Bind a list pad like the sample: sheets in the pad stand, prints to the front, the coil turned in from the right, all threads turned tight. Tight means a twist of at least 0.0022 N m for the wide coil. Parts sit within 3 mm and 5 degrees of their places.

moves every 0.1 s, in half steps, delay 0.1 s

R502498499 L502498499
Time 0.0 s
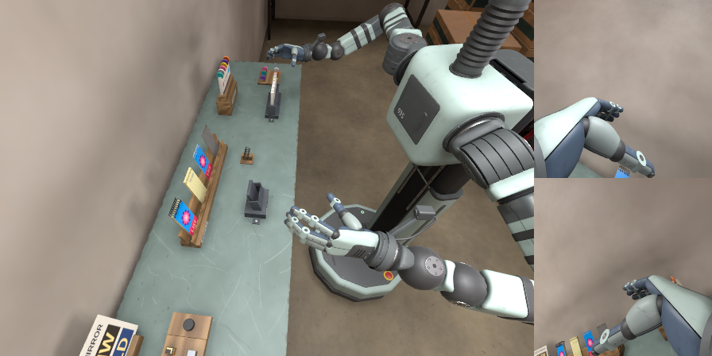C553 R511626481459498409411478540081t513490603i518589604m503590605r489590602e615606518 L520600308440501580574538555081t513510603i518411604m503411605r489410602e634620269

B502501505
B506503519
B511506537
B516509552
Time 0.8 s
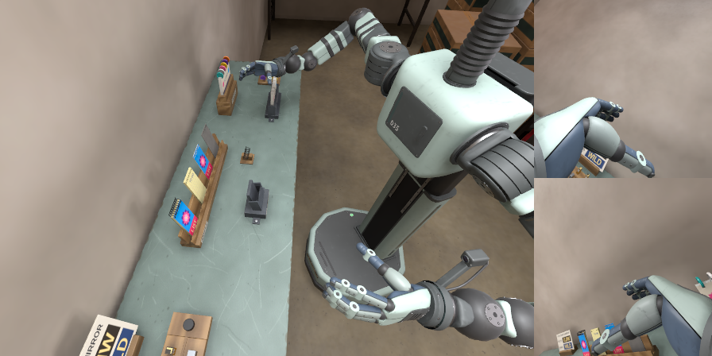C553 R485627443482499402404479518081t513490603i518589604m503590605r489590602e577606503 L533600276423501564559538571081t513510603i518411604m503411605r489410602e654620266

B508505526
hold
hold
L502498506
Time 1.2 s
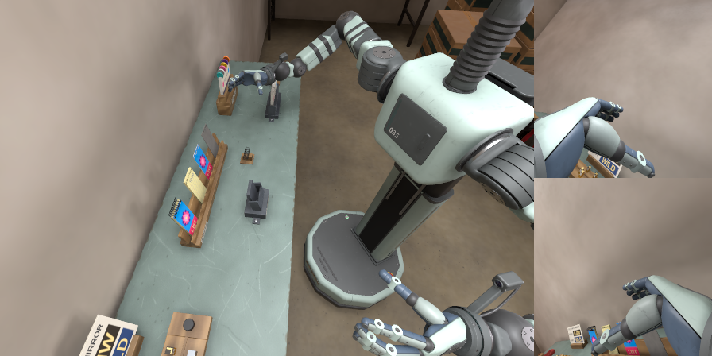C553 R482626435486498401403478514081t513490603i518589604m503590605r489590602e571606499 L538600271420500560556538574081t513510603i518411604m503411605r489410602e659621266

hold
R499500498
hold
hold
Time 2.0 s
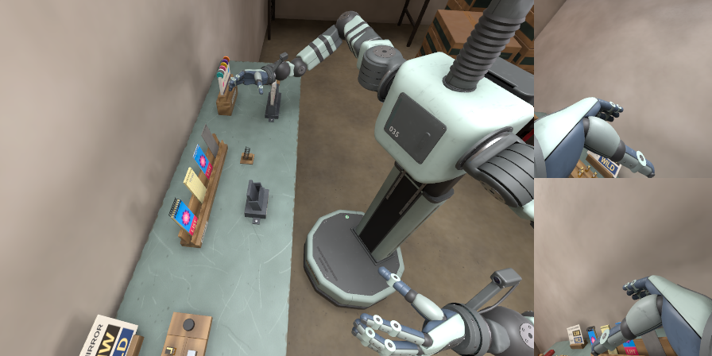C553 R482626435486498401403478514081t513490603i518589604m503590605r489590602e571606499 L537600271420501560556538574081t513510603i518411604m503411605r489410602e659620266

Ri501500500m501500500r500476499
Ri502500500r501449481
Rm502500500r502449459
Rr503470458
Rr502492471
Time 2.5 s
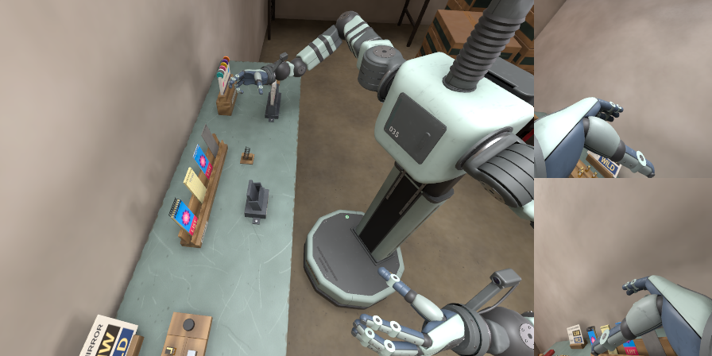C553 R482626435486498401403478514081t513490603i519589604m504590605r490542586e571606499 L537600271420501560556538574081t513510603i518411604m503411605r489410602e658620266

Rr500499488
Rr500500495
Lt502499500i500499500
Lt523485502i501495498m500495499r500499500
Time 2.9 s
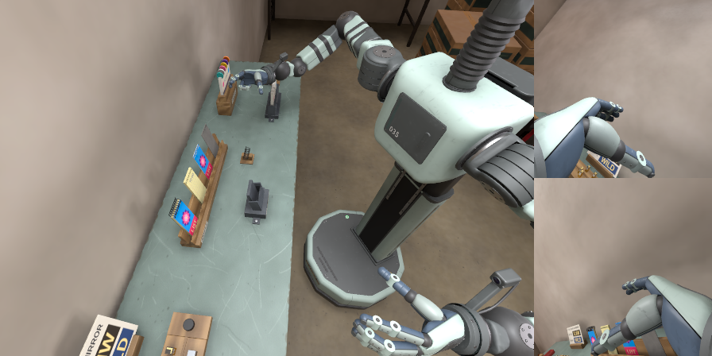C553 R482626435486498401403478514081t513489603i520589604m505590605r492534557e571606499 L537600271420501560556538574081t513510603i518411604m503411605r489410602e658620266

Lt545460494i502481490m500484497r499491497
Lt548436477i504473482m500474491r498479490
Lt523423462i504476482m500469483r497476485
Lt494436463m500477484r497482488
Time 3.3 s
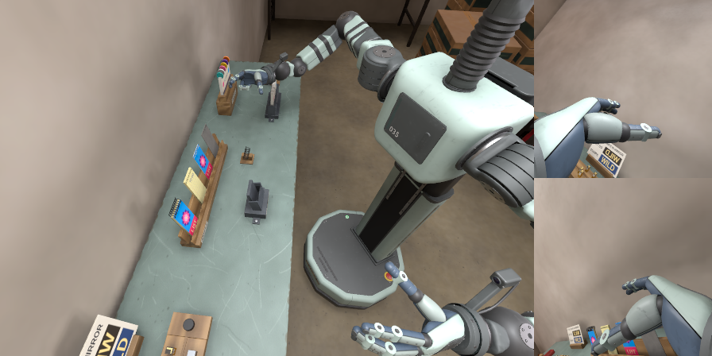C553 R482626435486498401403478514081t513489603i520589604m505590605r492534556e571606499 L537600271420501560556538574070t555478600i520395596m503396603r489401599e658620266

Lt482460476i501495495m500487490r498491492
Lt484482489i500498497m500494495r498492492
Lt492494497i500498497
R500498500502500499500t500503501i500495501m500497500 L501502504t496498500
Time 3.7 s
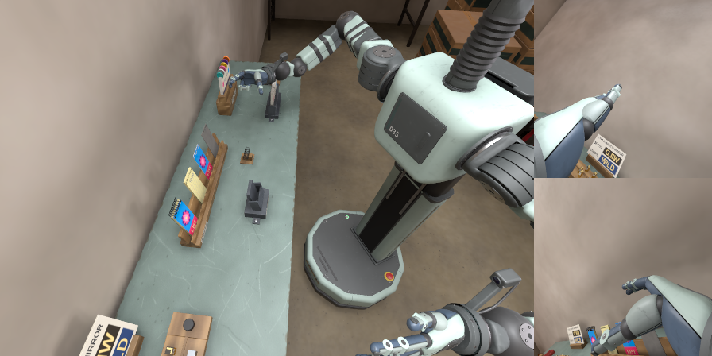C553 R482626435486498401403478514081t513489603i520589604m505590605r492534556e571606499 L537600271420501560556538574025t551415563i522382584m503372587r486382586e658620266

R494500496507500497500t500506501i500491501m500494500 L496508512495500498500r500499499
R486500490515500494500t500509501i500489501m500491500 L487518528487502494500i500499499
R473500484524498489500t500510501i500489500m500489500 L476534550479504491500
R460502479533498486500t500511500i500489500m500489500 L465548566472506487500t501500500
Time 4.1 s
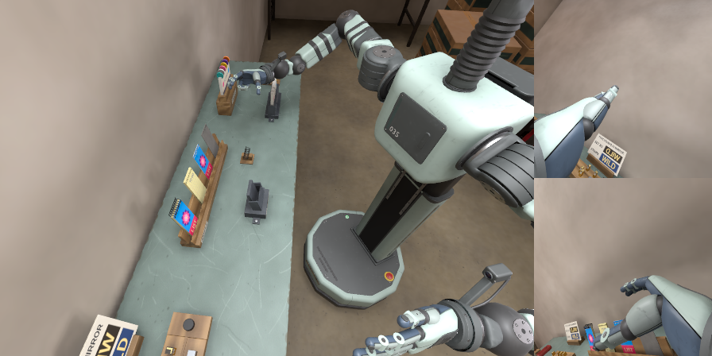C553 R479627434486507401403481512072t513497605i520579606m505583605r492534556e569604499 L535603276421507561558541571025t547413563i522380581m503371586r485378582e656617264

R449502472541500483500t500511500i500489500m500489500 L457556580467506485500
R446502469546500481500t500510500i500490500m500489500 L454560588464506484500
R446504469548498480500t500510500i500496500m500490500 L453562592464506484500t498499500
R446508471548498480500t500504500i500497500m500495500 L453564592464508484500t497499500
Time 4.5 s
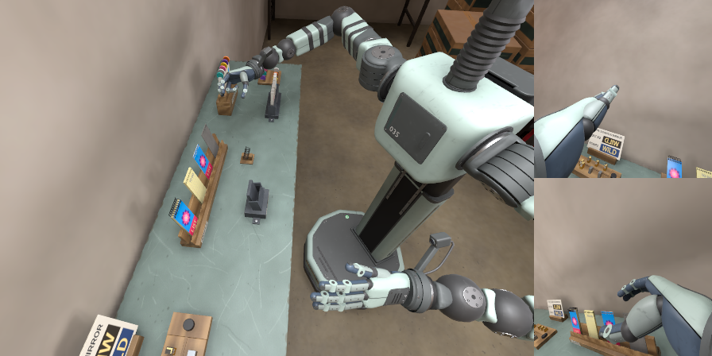C553 R468629428491538408401491506046t513509605i520566606m505569605r492534556e559602497 L526616293426531559566550556026t548413562i522379581m503371586r485378582e638598256

R446510471547500478500t500503500m500496500 L454564594461508482500
R449514472547500478500t500499500m500499500 L454562594461506482500t499500500
R452520473546498481500t500505499i500497499m500497499r500500499 L456562593462506484500t501500500
R452524475546498481500t500502500i500499500m500499500r500499500 L456562593464508484500
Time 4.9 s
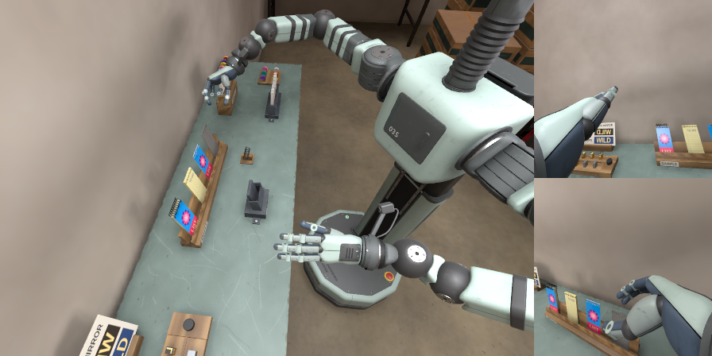C553 R455633422500568427400505504040t513512605i520564606m505564605r492534556e538603487 L515631313435556550575554537025t545412562i522379581m503371586r485378582e607586258

R457530476547498478500t500503500i500498500m500498500 L457560591464508484500e370474553
R463532480544498480500t499500500i500501500m500501500 L459556586465506485500
R471534485539498483500t499500500m500501500 L465552577470506488500
R479530491536498487500t500499500r500501500 L471542566474506488500
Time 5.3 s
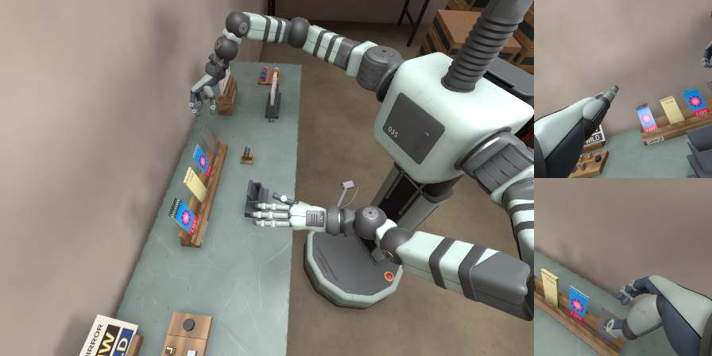C553 R445641418513587453402518506035t512515605i520563605m505563605r492533556e519600469 L505645331445575536583552519025t547413562i522380581m503371586r485378582e581581272

R485524495528498490500 L478532551479504491500
R490516495521500492500e476478451 L485522535483502496500
R497512497513500495500e483480466 L494516524490502495500
R499504498507500497500 L499508513
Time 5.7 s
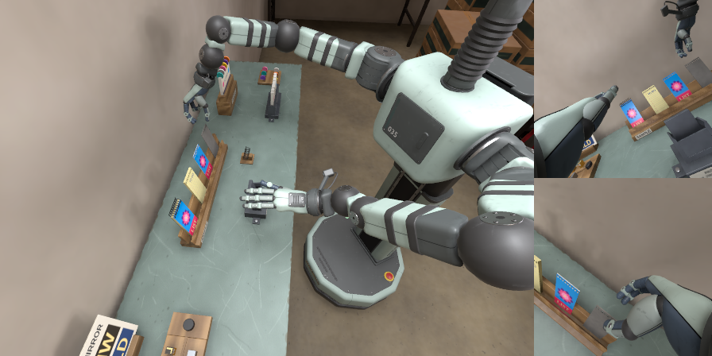C553 R441646418520593470403523509037t513514605i520564605m505564605r492534556e513596459 L500652341450583526587549509025t547413562i522380581m503371586r485378582e571578283

L500502504497500499500
hold
R504498499
hold
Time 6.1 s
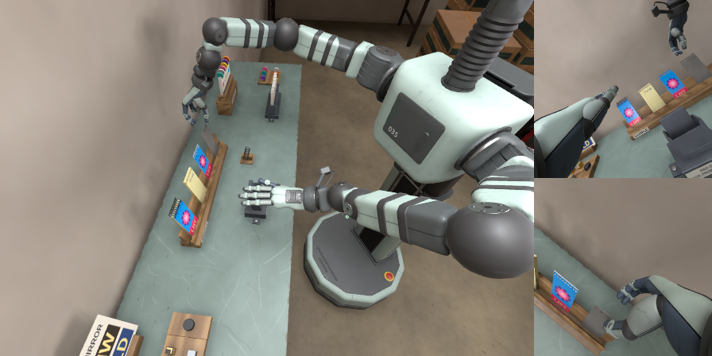C553 R441647418521594472403524510037t513514605i520564605m505564605r492534556e513596458 L500653343452584524587548508025t547413562i522380581m503371586r485378582e570578284

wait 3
R506498498 L506498498
hold
hold
L504500499
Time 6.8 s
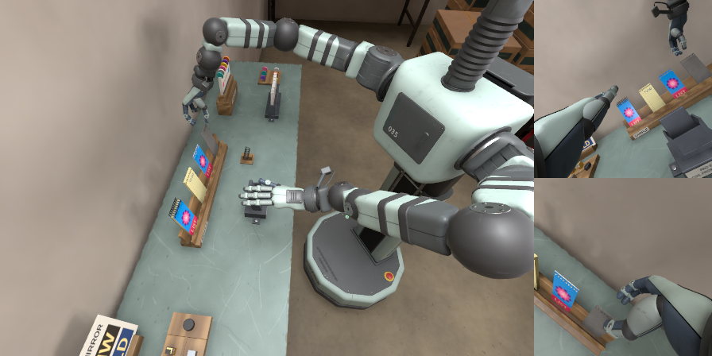C553 R441647418521594472403524510037t513514605i520564605m505564605r492534556e513596458 L500653342452584525587548508025t547413562i522380581m503371586r485378582e570578283

hold
Rt500501500
R504506499t500505500i500497500m500496500
R504518499499500496500i500496500m500495500
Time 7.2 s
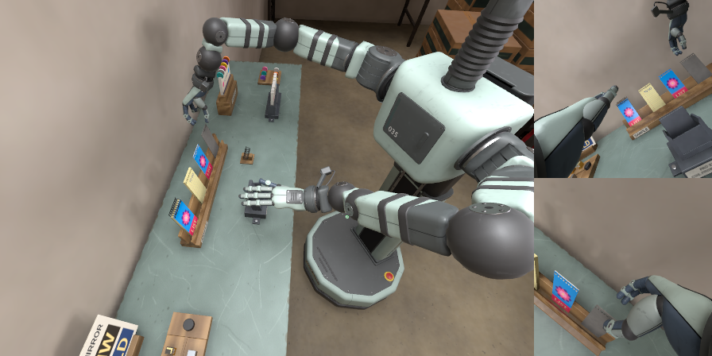C553 R441647418521594472403524510036t513515605i520563605m505563605r492534556e513596458 L500653342452584525587548508025t547413562i522380581m503371586r485378582e570578283

R503528501500500494500t500505500i500496500e496500489
R502534499500500496500t500505500i500496500m500495500
R504532499t500504500i500496500m500495500
R508526499499500498500t500504500i500496500m500495500
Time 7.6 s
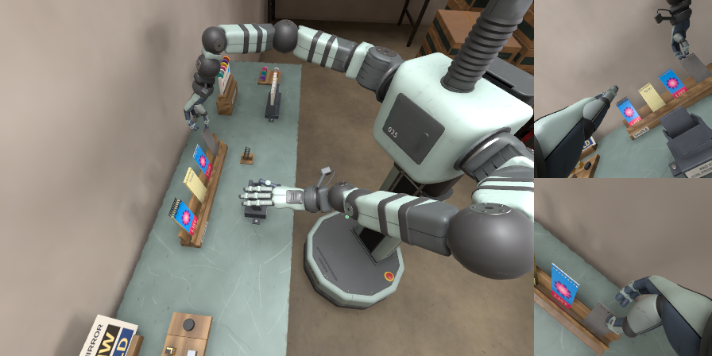C553 R442655418524593472404528510024t513521605i520558605m505557605r492534556e512597458 L500653342452584525587548508025t547413562i522380581m503371586r485378582e570578283

R511520500t500504500i500496500m500495500
R508516499t500504500i500496500m500495500
R506510500t500504500i500496500m500495500
Rt500505500i500496500m500495500
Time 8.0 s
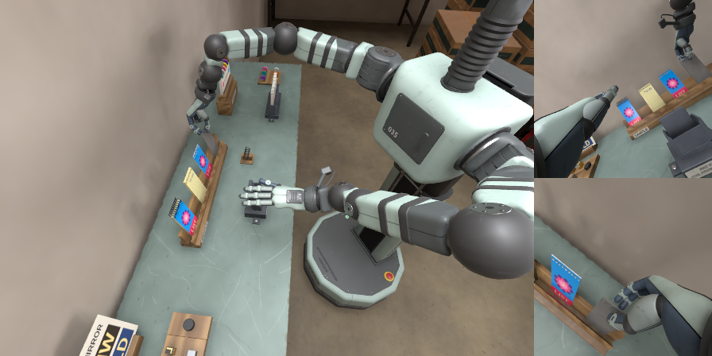C553 R443658418525593471405529509015t513525605i520554605m505552605r492534556e513599459 L500653342452584525587548508025t547413562i522380581m503371586r485378582e570578283

Rt500505500i500496500m500495500
Rt500505500i500496500m500495500
Rt500505500i500496500m500495500
Rt500505500i500496500m500495500
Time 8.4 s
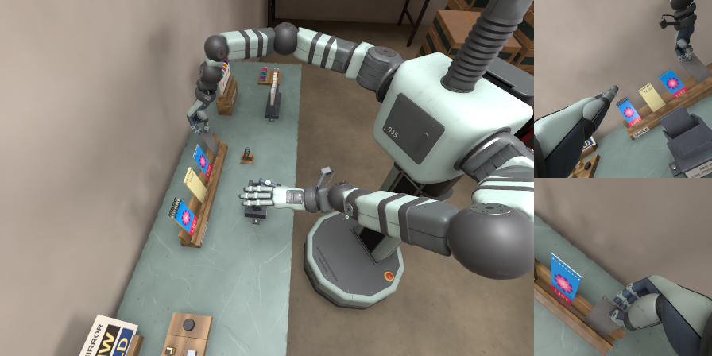C553 R443659418525593471405528509003t513531605i520549605m505545605r492534556e513599459 L500653342452584525587548508025t547413562i522380581m503371586r485378582e570578283

Rt500505500i500495500
Rt500500499i500495500m500500499
Ri500495500m500500499
Rt500507498i500499499m500496498r500500499
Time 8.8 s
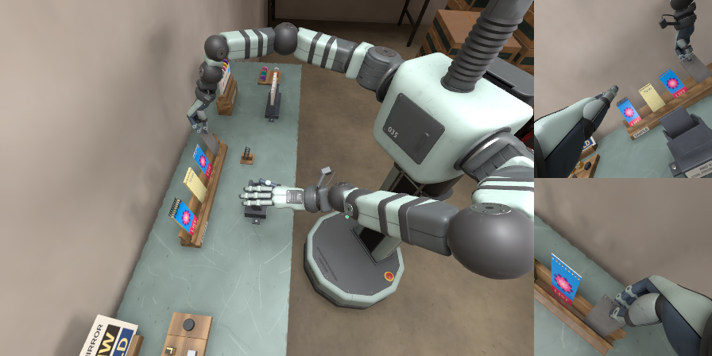C553 R443659418525593471405528509000t513532605i520545606m505544606r492534556e513599459 L500653342452584525587548508025t547413562i522380581m503371586r485378582e570578283

Rt500511497i499499499m500494498r500500497
hold
Ri499498499
R501486497t501508498r500500498
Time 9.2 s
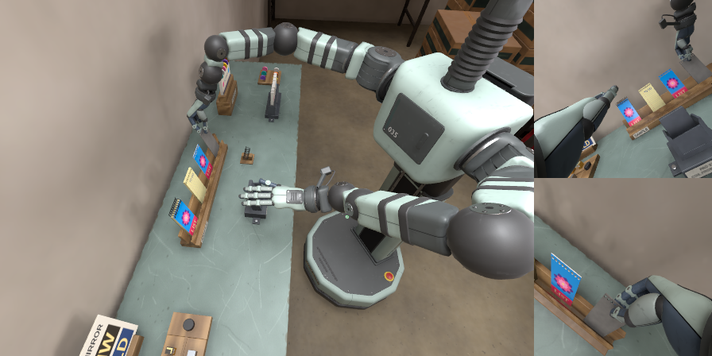C553 R443659418525593471405528509000t513534605i519545605m506544606r492534553e513599459 L500653342452584525587548508025t547413562i522380581m503371586r485378582e570578283

R497472499r500500498
R498454494r500500498
R503442486
R519432470t500508497r500500498e501456485
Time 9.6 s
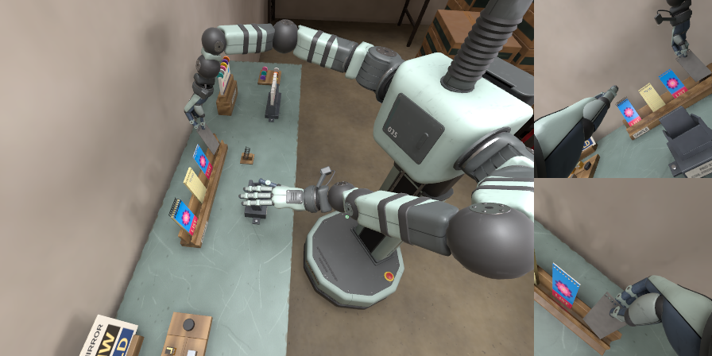C553 R442650417525593471405528509000t513534605i519546605m506543606r492534551e512595456 L500653342452584525587548508025t547413562i522380581m503371586r485378582e570578283

R538428454e508444493 L504498499
R551430443501500502500e511442494
R557438436r500501499e511444490
R560452431501500502500e511446483
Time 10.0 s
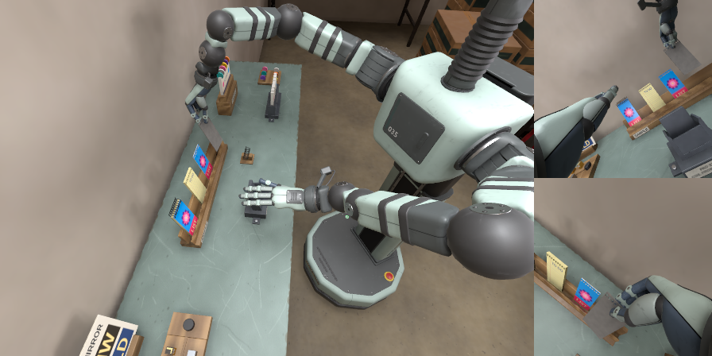C553 R451636405524593471404528509000t513534605i519546605m506543606r492534549e515582456 L501653342452584525587548508025t547413562i522380581m503371586r485378582e570578283

R562464426501500504500e511448479
R564478425501500504500e510452475
R567488422501500504500e510452469
R569494421500500504500e511450460
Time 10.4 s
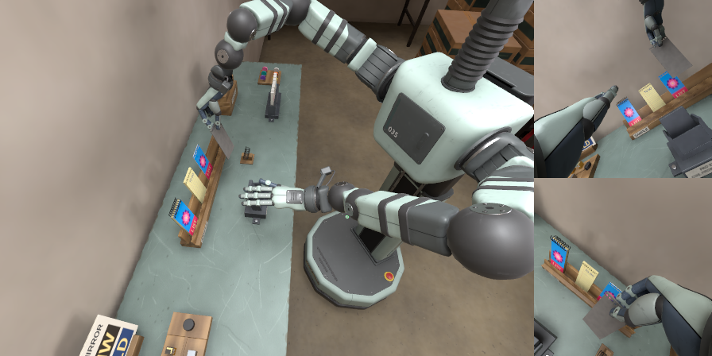C553 R465631388522594472404525509000t513534605i519546605m506543606r492535549e518571451 L500653342452584525587548508025t547413562i522380581m503371586r485378582e570578283

R569498421500500504500e509456454
R567500422500500504500
R565502422500500504500
R553514436500500504500
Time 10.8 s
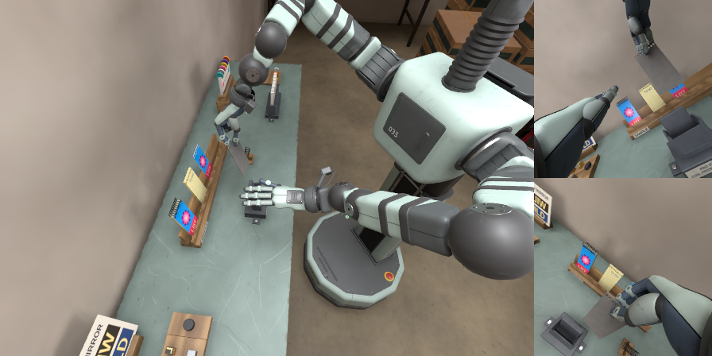C553 R479631371519594472403522509000t513534605i519546605m506543606r492535549e519564441 L501653342452584525587548508025t547413562i522380581m503371586r485378582e570578283

R538530454
R520534473
R507530491500500500500
R502518499
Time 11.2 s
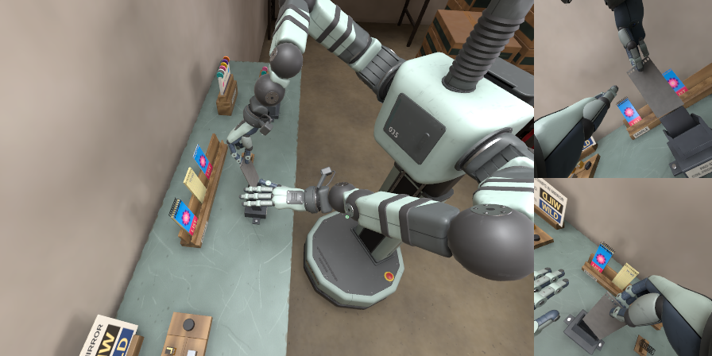C553 R484638365518594472403521510000t513534605i519546605m506543606r492535549e517564435 L500653342452584525587548508025t547413562i522380581m503371586r485378582e570578283

hold
hold
hold
hold
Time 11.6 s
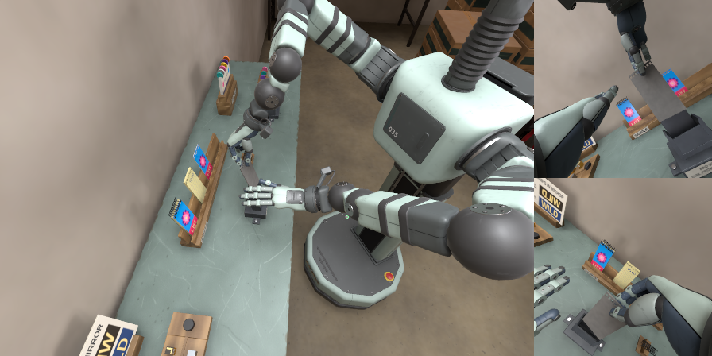C553 R484639365518594472403521509000t513534605i519546605m506543606r492535549e517565435 L501653342452584525587548508025t547413562i522380581m503371586r485378582e570578283

hold
R501500502
hold
R501498502
R502498499501500502500
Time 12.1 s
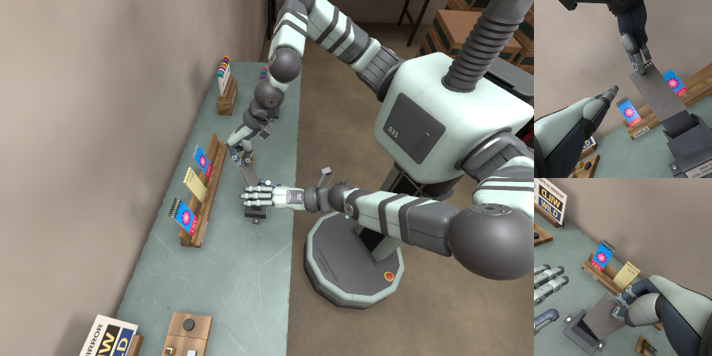C553 R483639365518594472403521509000t513534605i519546605m506543606r492535549e517565435 L500653342452584525587548508025t547413562i522380581m503371586r485378582e570578283

R502498499
Rm499496498r500499499
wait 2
Rr500499500
hold
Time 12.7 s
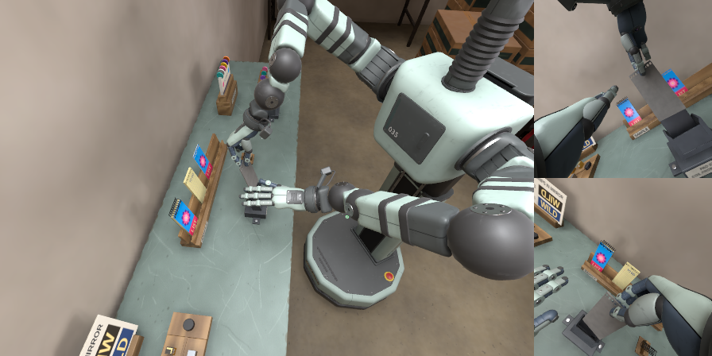C553 R483639365517595473403521510000t513534605i519546605m506543606r492534548e517565434 L500653342452584525587548508025t547413562i522380581m503371586r485378582e570578283

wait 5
R500502500499492503500
R498506501498484505500
R496510501498480507500
R496514501498480507500
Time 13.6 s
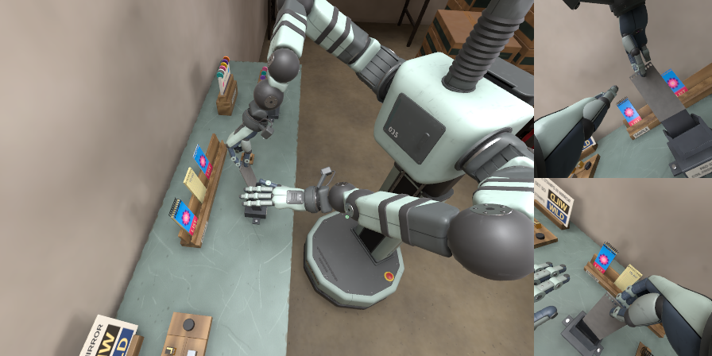C553 R482640365517595473402517500000t513534605i519546605m506543606r492534548e516566437 L501653342452584525587548508025t547413562i522380581m503371586r485378582e570578283

R498520501
R503524501
R506528500500498500500
R510530498e487522494
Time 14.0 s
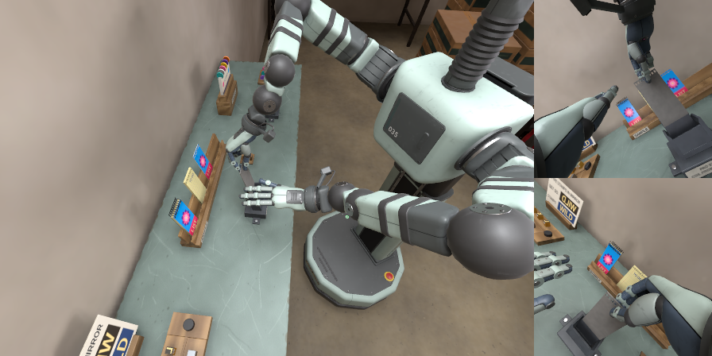C553 R482646365517595473401516494000t513534605i519546605m506543606r492534548e515569438 L500653342452584525587548508025t547413562i522380581m503371586r485378582e570578283

R512532498e488522490
R510534498e490518491
R508530499e491516488
R509524501e493514492
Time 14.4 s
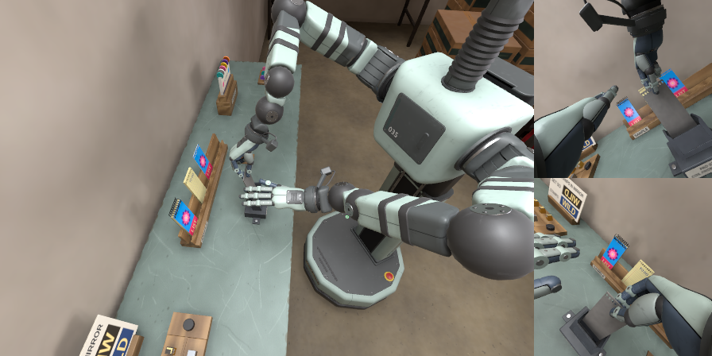C553 R484653365517595474401516494000t513534605i519546605m506543606r492534548e513573437 L500653342452584525587548508025t547413562i522380581m503371586r485378582e570578283

R509518501e493512494
R508512499e495508493
Re496506495
hold
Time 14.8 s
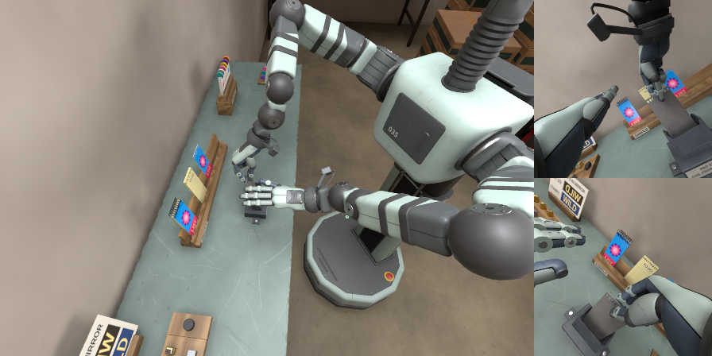C553 R485656364517595473401516494000t513534605i519546605m506543606r492534548e512574437 L500653342452584525587548508025t547413562i522380581m503371586r485378582e570578283

hold
hold
R503500501t500504499i500498500m500498499
Rt499500500i500499500m500499500
Rt500499500i500501500m500501500
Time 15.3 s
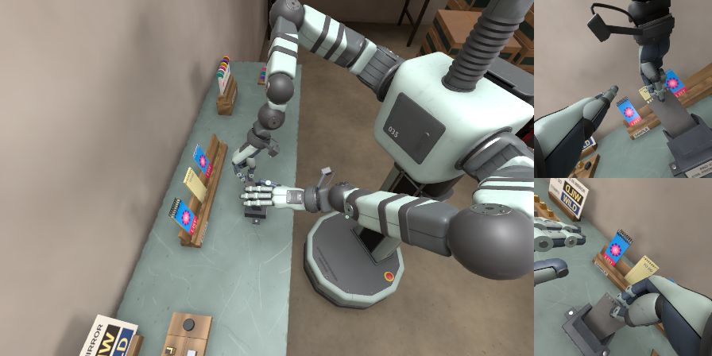C553 R485656365517595473401516494000t513533605i520546606m506544606r492534548e512575437 L500653342452584525587548508025t547413562i522380581m503371586r485378582e570578283

hold
Rt500499500i500502500m500501500
R504496500i500502500m500502500
R504492500t500495500i500505500m500505500
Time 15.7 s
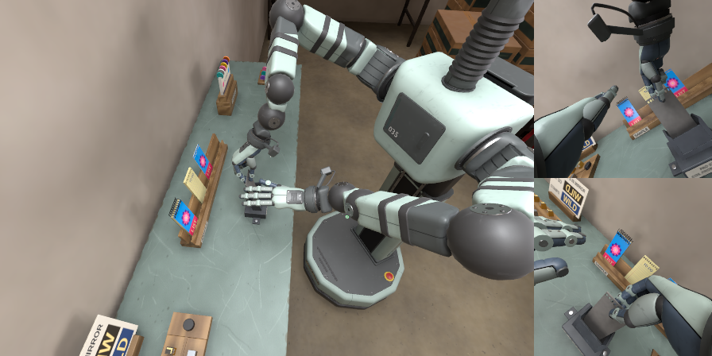C553 R485656365517595473401516494002t513532605i520548606m506545606r492534548e512575437 L500653342452584525587548508025t547413562i522380581m503371586r485378582e570578283

R502484499t500493499i500508499m500509499r500500504
R500472500t500490499i500510499m500511499
R496460501500502500500t499489500i500511500m499512500r500500505
R475462503501506497500t499488500i500512500m499512500r500500504
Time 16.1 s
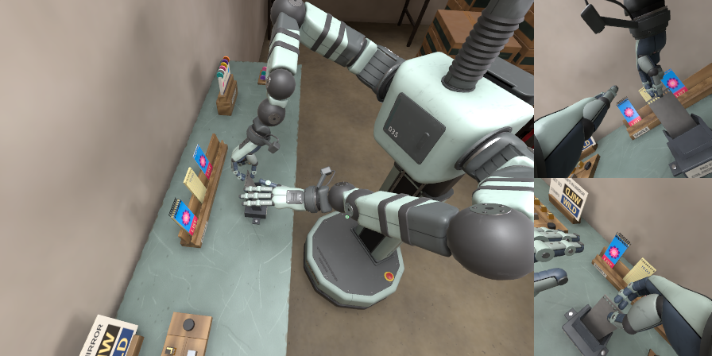C553 R485651365517595473401516495022t513523604i520558605m506556605r492533552e513572438 L500653342452584525587548508025t547413562i522380581m503371586r485378582e570578283

R450468504500508496500t500491500m499509500
R427474504502512493500t500494500i500504500
R413476507502514493500
R408484506500512494500r500500501
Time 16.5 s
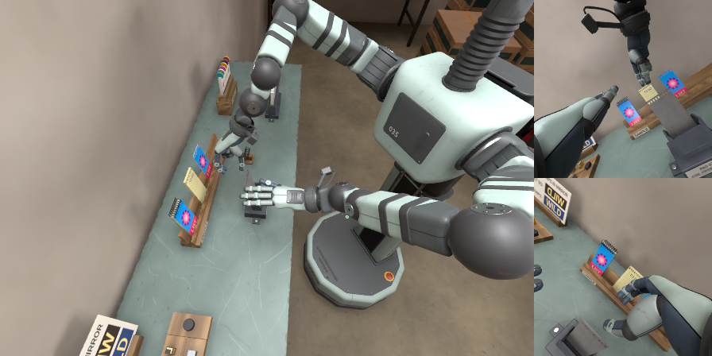C553 R469645366519594473402521503039t513514605i520565605m505565605r492533555e513571434 L500653342452584525587548508025t547413562i522380581m503371586r485378582e570578283

R407492507500510496500
R408500506500508496500
R414508504499506498500
R425514504500504500500
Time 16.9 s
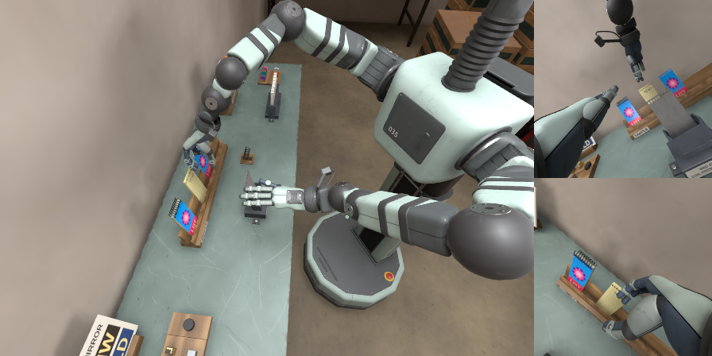C553 R449645367521594472403524509040t513513605i520565605m505565605r492533556e511575424 L500653342452584525587548508025t547413562i522380581m503371586r485378582e570578283

R440516505
R459514505500502500500
R475508503
R489502500
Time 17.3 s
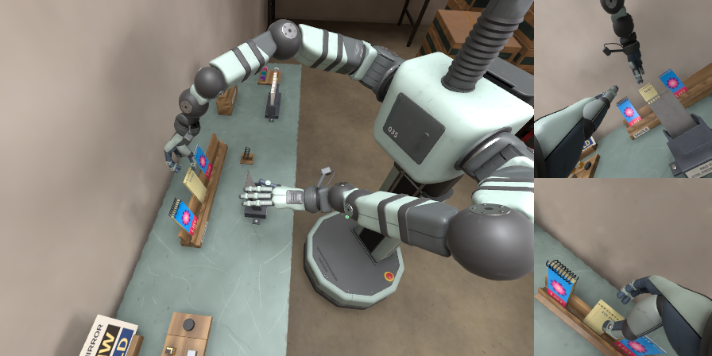C553 R438648368521594472404525510040t513513605i520565605m505565605r492533556e509581416 L500653342452584525587548508025t547413562i522380581m503371586r485378582e570578283

hold
hold
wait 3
R505498502
hold
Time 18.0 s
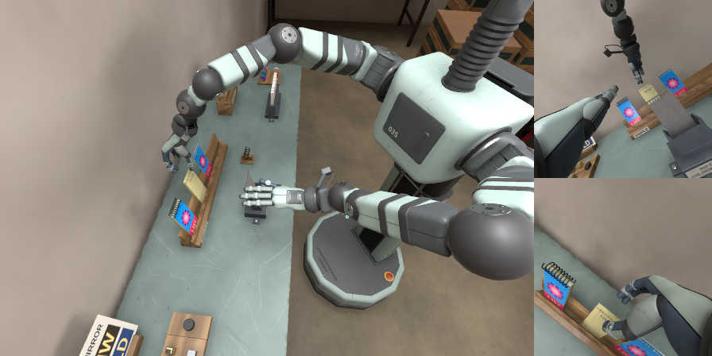C553 R438648368521594472404524510040t513513605i520565605m505565605r492533556e509581415 L500653342452584525587548508025t547413562i522380581m503371586r485378582e570578283

hold
hold
R503508503t500504500i500497500m500497500
R504518505499500503500t500506500i500495500m500495500
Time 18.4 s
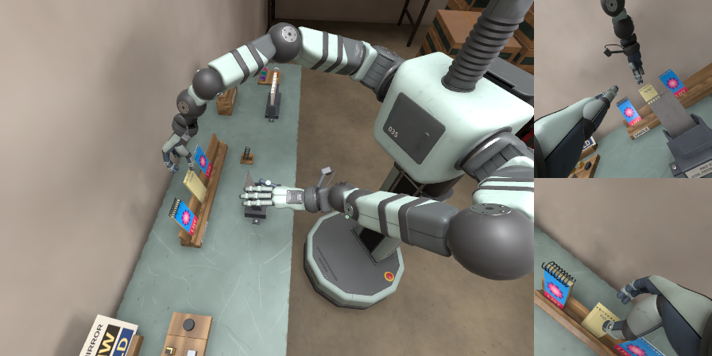C553 R438649368521594472404524510039t513514605i520565605m505565605r492533556e509581416 L501653342452584525587548508025t547413562i522380581m503371586r485378582e570578283

R506524504
R506524504t500505500i500495500m500495500
R507522502t500505500i500495500m500495500
R508518499t500505500m500495500
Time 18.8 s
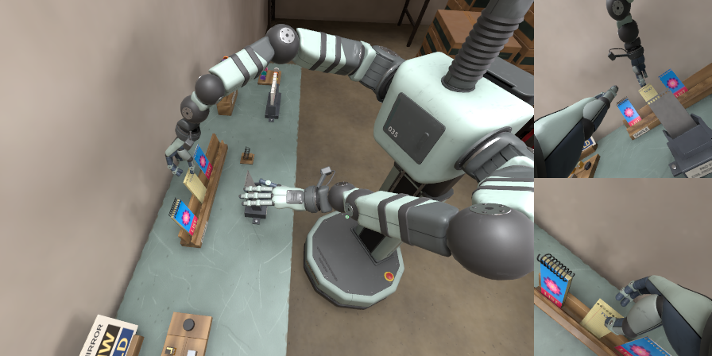C553 R438655369520594472403524510026t513520605i520558605m505559605r492533556e508583418 L500653342452584525587548508025t547413562i522380581m503371586r485378582e570578283

R508514499t500505500i500495500m500495500
R506512500t500505500i500495500m500495500
R504506500t500505500i500495500m500495500
Rt500505500i500495500m500495500
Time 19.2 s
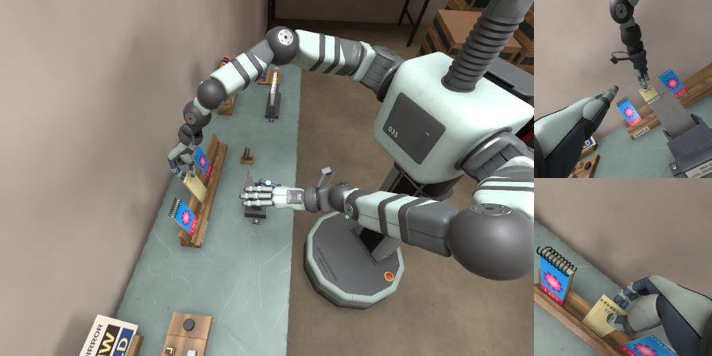C553 R439657368520594472403524510014t513526605i520553605m505553605r492533556e508585418 L500653342452584525587548508025t547413562i522380581m503371586r485378582e570578283

Rt500505500i500495500m500495500
Rt500505500i500495500m500495500
Rt500506500i500495500m500495500
Rt500506500i500495500m500495500
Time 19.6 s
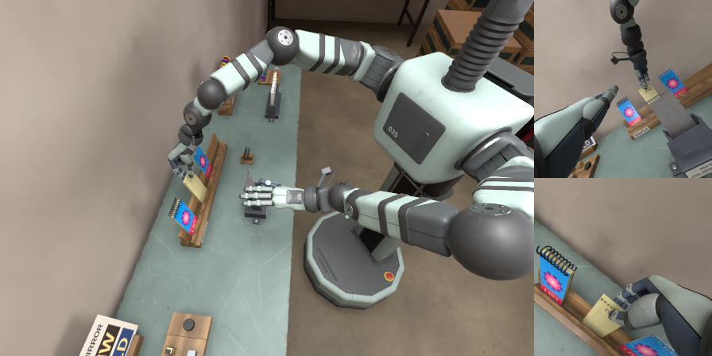C553 R439657368520594472403524510004t513531605i520547606m505547606r492533556e508585418 L500653342452584525587548508025t547413562i522380581m503371586r485378582e570578283

Rt500501500i500494500m501500500
Rt500506498i500498499m500498498
Rt501510496i499497498m500496497r500500498
Ri499498498
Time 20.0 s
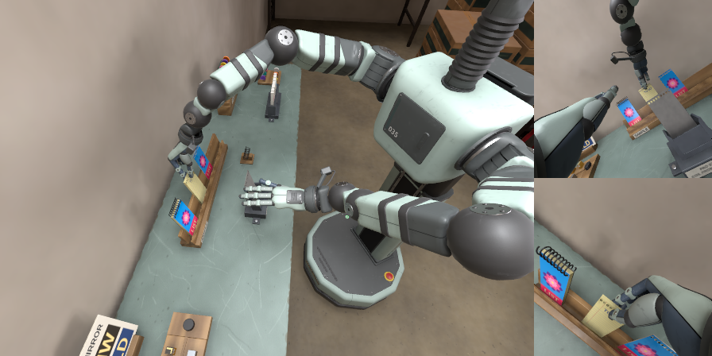C553 R439657368520594472403524510002t513531605i520545606m505546605r492533555e508585418 L500653342452584525587548508025t547413562i522380581m503371586r485378582e570578283

Ri499499498m500497499r500500497
hold
R503498501i499498498r500500498
R501484502
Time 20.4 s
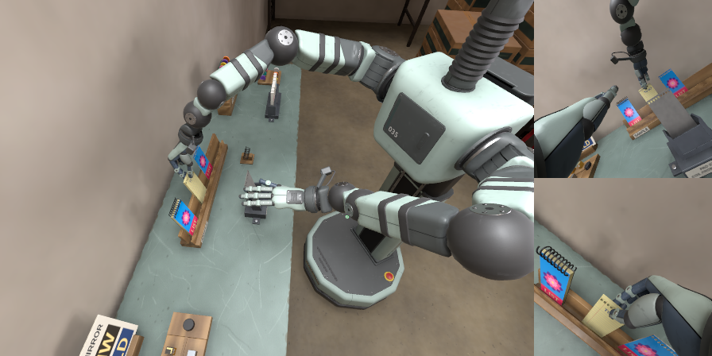C553 R439657368520594472403524510002t513532605i520546605m506546605r492533552e508585418 L500653342452584525587548508025t547413562i522380581m503371586r485378582e570578283

R498464501t500508497r500500498
R502444499
R511430500e509476495
R528418500i500496498r500501498
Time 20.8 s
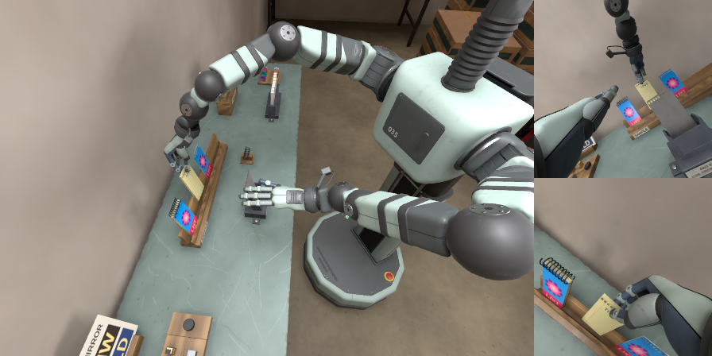C553 R438649368520594472403524510001t513533604i519546605m506547605r492533551e509581418 L500653342452584525587548508025t547413562i522380581m503371586r485378582e570578283

R542408499
R552406498
R559410499
R573424496501500502500i499497499m499496498r500501499
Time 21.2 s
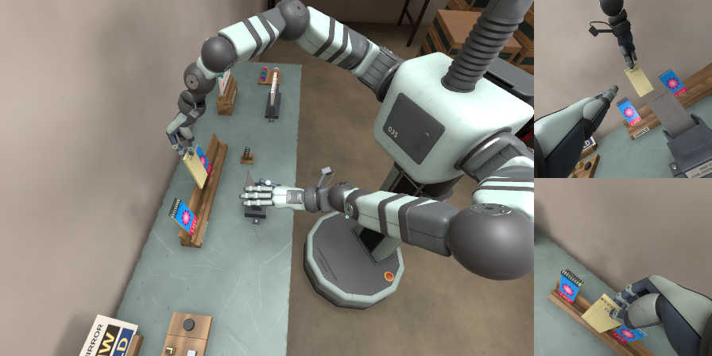C553 R449627368520594472403523510001t513532604i520546605m506547606r492534549e515567423 L501653342452584525587548508025t547413562i522380581m503371586r485378582e570578283

R588442495502500506500
R597464496503500507500
R602482494501500508500
R604496493501500508500e527470526
